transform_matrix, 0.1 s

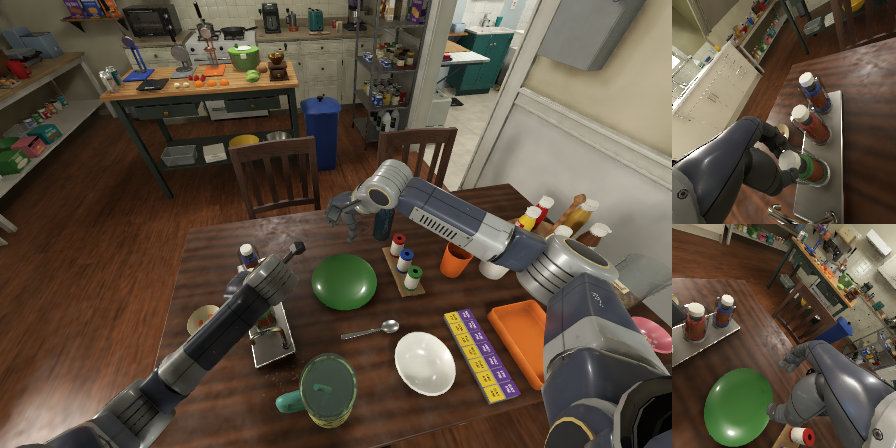R 574 -52 289, 0 0 -100, 85 53 0, 55, tips 15 12 124, 24 82 126, 6 82 125, -10 40 66, -21 39 60. L 447 169 183, 0 -1 -100, -57 -82 0, 23, tips 18 -26 124, 22 -66 126, 3 -63 125, -10 -43 56, -22 -42 51. Base. Camera 116 -5 777, 70 -5 -71, -7 -100 0
right matrix: -0.526 0.851 0.000 0.574 0.851 0.526 -0.002 -0.052 -0.001 -0.001 -1.000 0.289; gripper: 0.055; thumb: 0.015 0.012 0.124; index: 0.024 0.082 0.126; middle: 0.006 0.082 0.125; ring: -0.010 0.040 0.066; little: -0.021 0.039 0.060
left matrix: 0.821 -0.572 0.003 0.447 -0.572 -0.821 -0.007 0.169 0.007 0.004 -1.000 0.183; gripper: 0.023; thumb: 0.018 -0.026 0.124; index: 0.022 -0.066 0.126; middle: 0.003 -0.063 0.125; ring: -0.010 -0.043 0.056; little: -0.022 -0.042 0.051
base: 0.000 0.000 0.000

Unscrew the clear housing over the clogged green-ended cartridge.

right matrix: -0.526 0.851 0.000 0.573 0.851 0.526 -0.001 -0.052 -0.001 -0.001 -1.000 0.289; middle: 0.007 0.083 0.125; little: -0.021 0.039 0.059
left matrix: 0.826 -0.564 -0.001 0.447 -0.564 -0.826 -0.003 0.168 0.001 0.004 -1.000 0.184; gripper: 0.009; thumb: 0.022 -0.069 0.103; index: 0.020 -0.040 0.116; middle: 0.005 -0.044 0.116; ring: -0.010 -0.042 0.056; little: -0.021 -0.042 0.051
